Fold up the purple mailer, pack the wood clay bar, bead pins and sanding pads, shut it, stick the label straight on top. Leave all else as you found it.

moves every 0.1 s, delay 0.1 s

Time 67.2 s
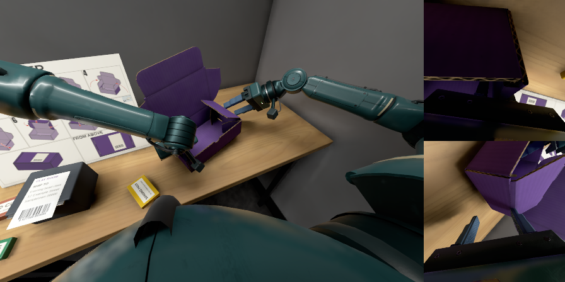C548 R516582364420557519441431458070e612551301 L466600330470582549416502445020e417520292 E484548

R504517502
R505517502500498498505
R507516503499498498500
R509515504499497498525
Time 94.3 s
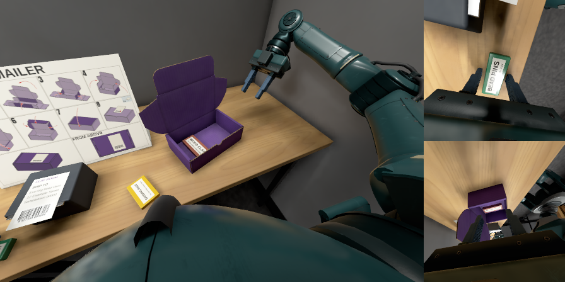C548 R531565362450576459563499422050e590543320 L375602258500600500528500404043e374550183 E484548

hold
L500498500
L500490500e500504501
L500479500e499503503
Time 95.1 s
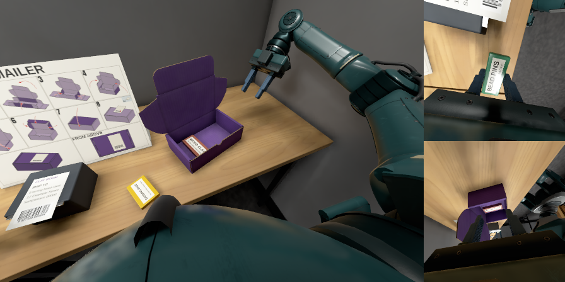C548 R530565362450576459563499422050e590543320 L376583258500600500527500404040e372550186 E484548

L517465510500510500500e489489521
L526480516500516499500
L533492519500519500500
L535499520500519500500
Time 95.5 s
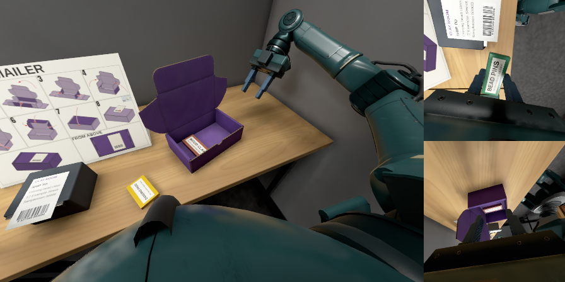C548 R531564362450576459563499422050e590543320 L385572264500600501508501400040e368544196 E484548

L536503520500519500500
L536503521500519499500
L536502521500520499500
L535502521500520500500
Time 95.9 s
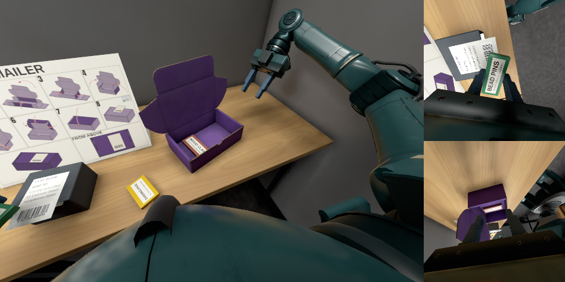C548 R531564362450576459563499422050e590543320 L401573272500600500479500402040e365537209 E484548

L535502521500519500500e497481538
L536502520500519499500e500479538
L536501520501519499500
L535501521501519500500
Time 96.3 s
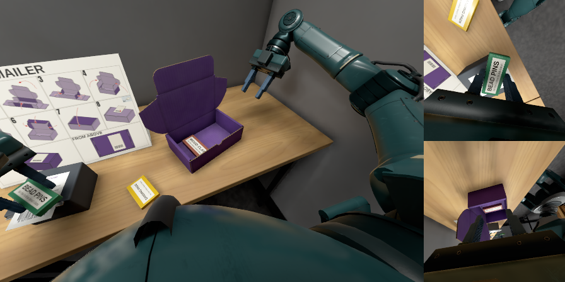C548 R531565362450576459563499422050e590543320 L415574281500600500453500412040e365529226 E484548

L535502521500519500500
L535502520500519500500
L535502520501519499500
L536502521501518499500
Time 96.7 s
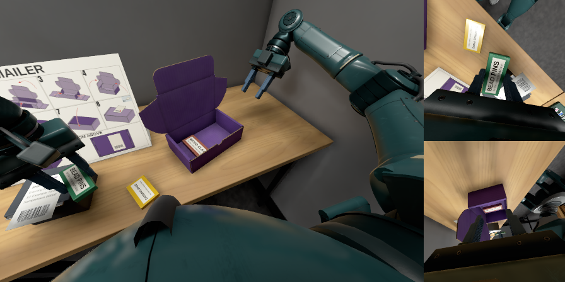C548 R531565362450576459563499422050e590543320 L430575289500600500430500428040e370524245 E484548

L538502525500511500500e523487546
L542502529500504500500e529487549
L542502532e532491547
L542503534e535494544
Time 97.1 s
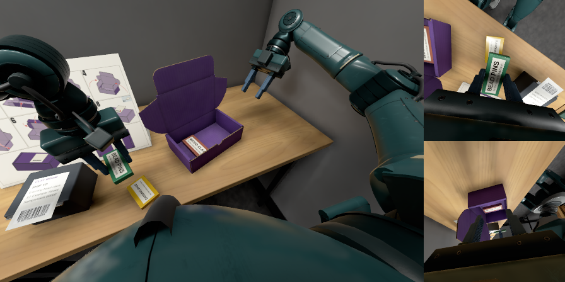C548 R530565362450576459563499422050e590543320 L447576300500600500423500436040e381519265 E484548

L542502535e538495541
L541502535e539498537
L541502536e540500534
L541502536e542502531
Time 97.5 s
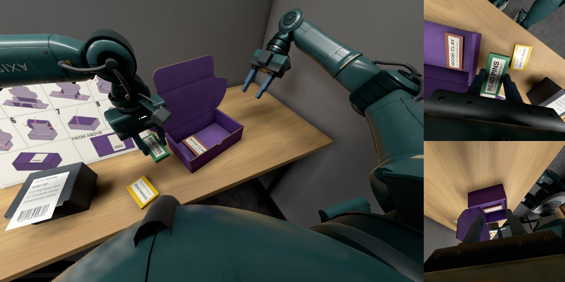C548 R531565362450576459563499422050e590543320 L465577315500600499423500436040e398518281 E484548

L541502536e544502527
L539502535
L533502531
L525501524
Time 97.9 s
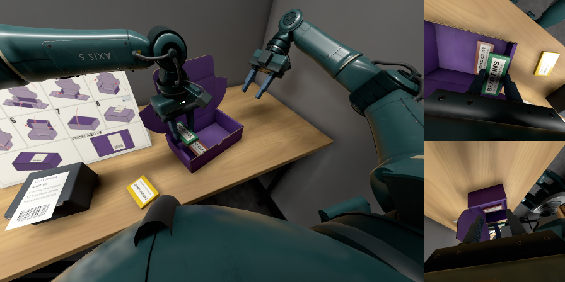C548 R530565362450576459563499422050e590543320 L482578329500600499423500436040e417519291 E484548

L513500513
L504500505
hold
hold
hold
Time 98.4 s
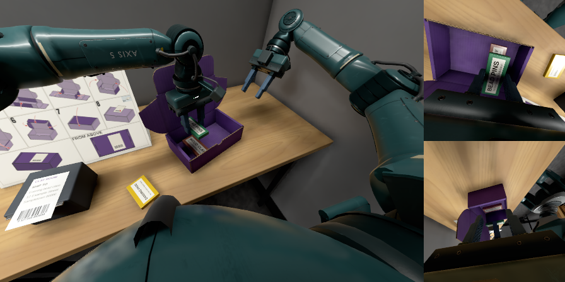C548 R531564362450576459563499422050e590543320 L485578332500600500423500436040e421520293 E484548

hold
hold
L499499500
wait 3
L500511498
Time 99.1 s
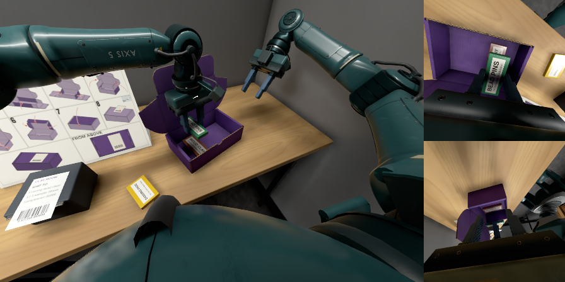C548 R531564362450576459563499422050e590543320 L485578332500600500424500436040e421520293 E484548

L501523497
L501533498
L501534499
L500527499
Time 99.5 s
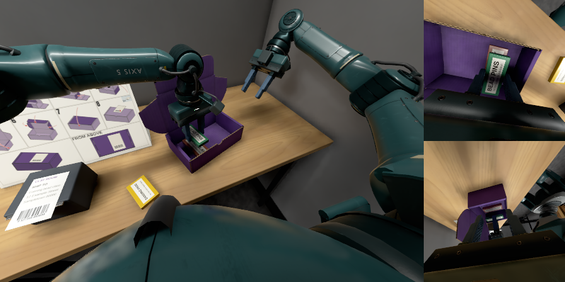C548 R531564362450576459563499422050e590543320 L485590332500600500424500436040e421526294 E484548

L500518500
L500512500
L500510500500500500511
L500506500
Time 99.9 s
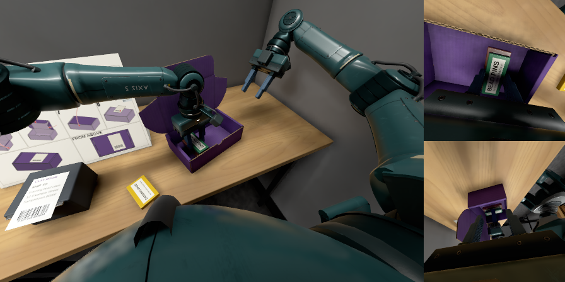C548 R531564362450576459563499422050e590543320 L485596332500600500424500436044e421529295 E484548

hold
hold
L500498500
L500487500
L500473500
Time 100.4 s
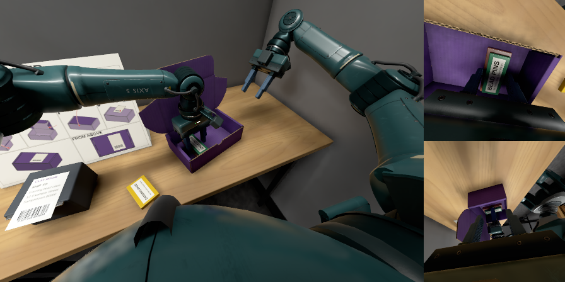C548 R531564362450576459563499422050e590543320 L485596331500600500424500436051e421529295 E484548

L499460500
L498454498500500500530
L490456490500499500500e489473489
L482464480500498500500e478476485
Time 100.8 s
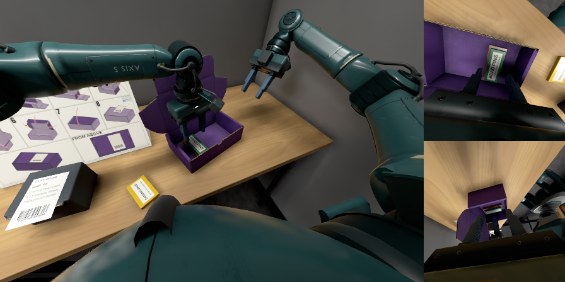C548 R531564362450576459563499422050e590543320 L485579331501600500424500436057e419519292 E484548

L473479470500497500500
L469493464500497500500
L466501462500497500500
L466503461499497500500
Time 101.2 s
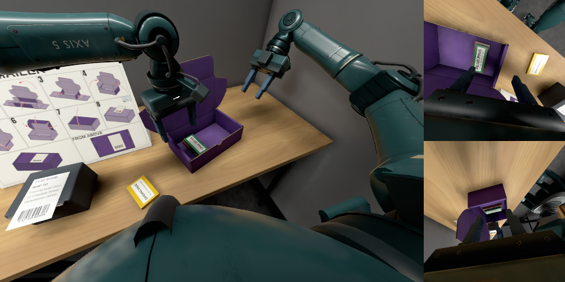C548 R531565362450576459563499422050e590543320 L473572318501600501426501433081e403515283 E484548

L466506462499497500500
L467510463499497500500
L468517464499497501500e467506471
L471522466499497501500e471508472
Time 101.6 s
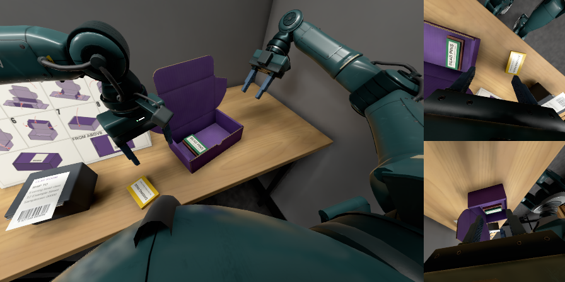C548 R531565362450576459563499422050e590543320 L459575302501600501429501429081e388517271 E484548

L477522473500497500500
L483519480
L491511489
hold
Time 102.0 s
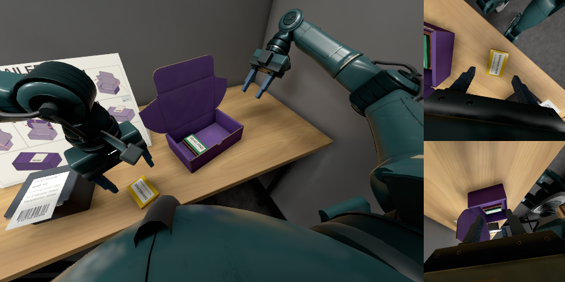C548 R531564362450576459563499422050e590543320 L450583292501600501432501427081e380521264 E484548

hold
L500500501
hold
hold
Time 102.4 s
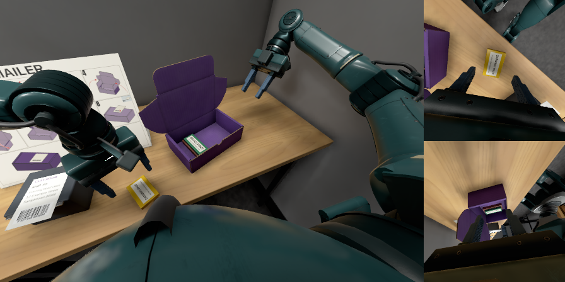C548 R531564362450576459563499422050e590543320 L450583292501600501432501427081e380521264 E484548

L500511500500500500490
L500522501
L501529501
L501530502
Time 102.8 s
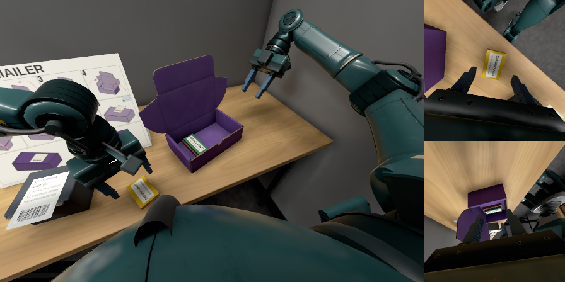C548 R531564362450576459563499422050e590543320 L450589292501600500432501427070e380525265 E484548

L501525501
L500518501
L500513501e502502503
L500511501e502503503
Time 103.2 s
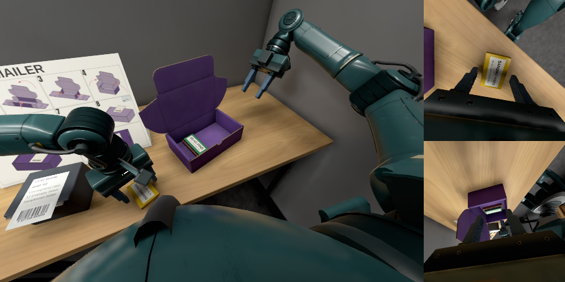C548 R531564362450576459563499422050e590543320 L450599292501600500432501427071e380529267 E484548

L500507500e502502502
Le500501500
hold
L500499500500500500481
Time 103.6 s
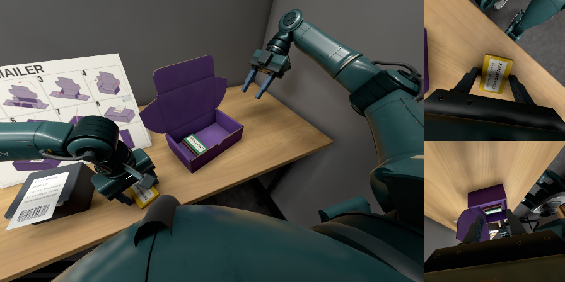C548 R531565362450576459563499422050e590543320 L450601292501600500432501427071e381530268 E484548

hold
hold
hold
L500498501
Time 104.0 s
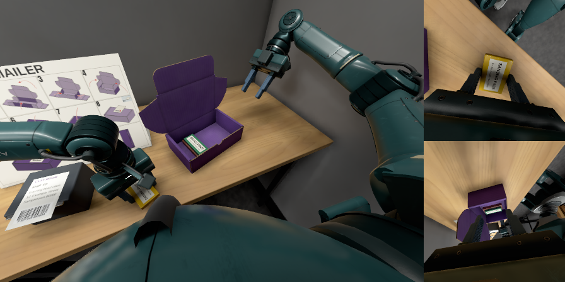C548 R531564362450576459563499422050e590543320 L450601292501600500432501427054e381529268 E484548

L501490502
L503480503
L505466504500501500500
L507455507500502500500
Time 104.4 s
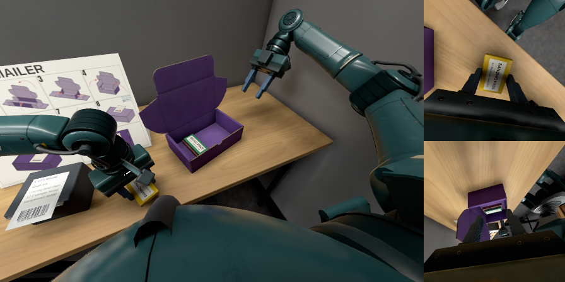C548 R531564362450576459563499422050e590543320 L451596293501600500431501427054e381526267 E484548

L514454515500503500500
L522462523499503500500
L530476531499503500500e531485527
L534488536500502500500e537490531
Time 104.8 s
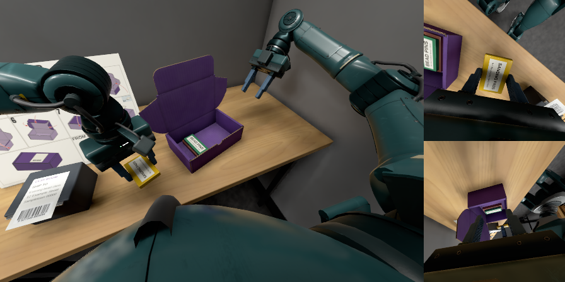C548 R531564362450576459563499422050e590543320 L458578301501600500429500430054e390518274 E484548

L536497538500502500500e539497531
L537501539500503500500
L537502539501503500500
L537501539501503500500
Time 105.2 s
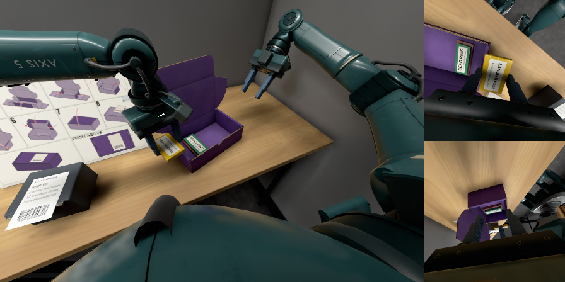C548 R531565362450576459563499422050e590543320 L473576316500600499426500433054e407518286 E484548

L537502539501503500500
L537503540
L536502540501501500500
L535502539
